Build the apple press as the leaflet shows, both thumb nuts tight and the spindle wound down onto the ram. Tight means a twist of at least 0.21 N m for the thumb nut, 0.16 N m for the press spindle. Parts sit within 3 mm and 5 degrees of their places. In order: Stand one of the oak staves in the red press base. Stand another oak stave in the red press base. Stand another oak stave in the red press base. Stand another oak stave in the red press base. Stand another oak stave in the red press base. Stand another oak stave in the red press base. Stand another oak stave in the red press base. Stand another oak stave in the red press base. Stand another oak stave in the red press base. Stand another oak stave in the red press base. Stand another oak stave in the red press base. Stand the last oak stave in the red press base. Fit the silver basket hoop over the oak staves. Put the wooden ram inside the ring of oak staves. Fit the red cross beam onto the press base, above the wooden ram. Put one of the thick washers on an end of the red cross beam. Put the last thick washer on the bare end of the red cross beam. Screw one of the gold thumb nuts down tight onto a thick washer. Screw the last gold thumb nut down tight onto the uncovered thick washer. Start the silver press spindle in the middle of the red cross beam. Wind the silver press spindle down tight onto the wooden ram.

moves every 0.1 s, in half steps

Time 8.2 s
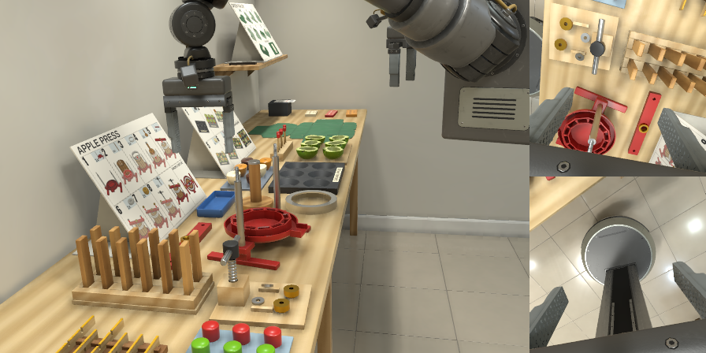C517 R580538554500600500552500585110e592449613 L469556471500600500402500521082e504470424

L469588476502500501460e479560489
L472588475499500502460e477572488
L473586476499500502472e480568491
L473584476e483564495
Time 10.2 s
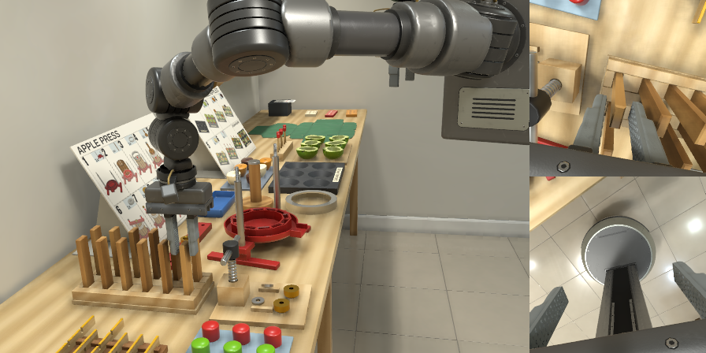C517 R579538554500600500552500585110e592449613 L459599463500600500402500521025e495501423

L502498501500502500475
hold
hold
L500500500
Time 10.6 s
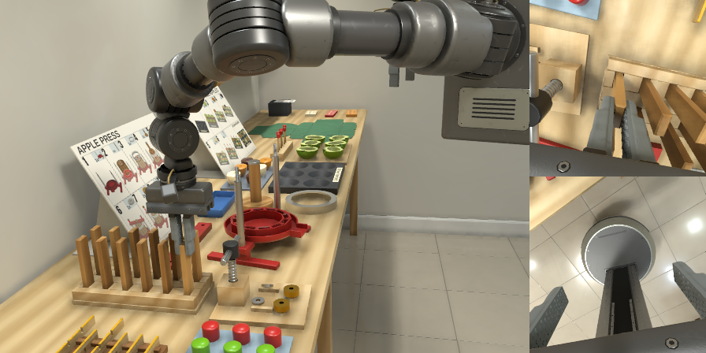C517 R579538554500600500552500585110e592449613 L459599463500600500402500522009e495501423

hold
hold
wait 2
L500468500
L500432500
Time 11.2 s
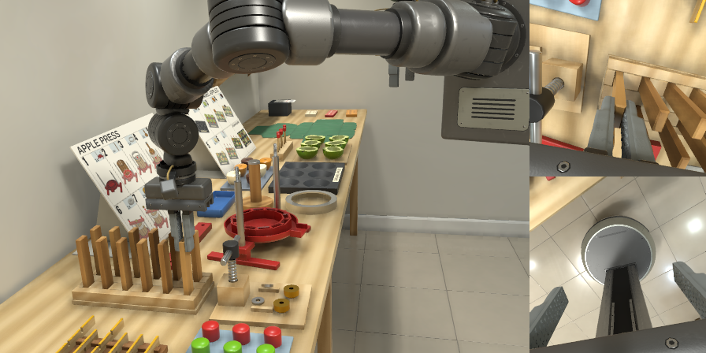C517 R579538554500600500552500585110e592449613 L459595463500600500402500522009e495500423

L503402503
L509390510
L514384519e513438501
L522390529501502498500e515424511
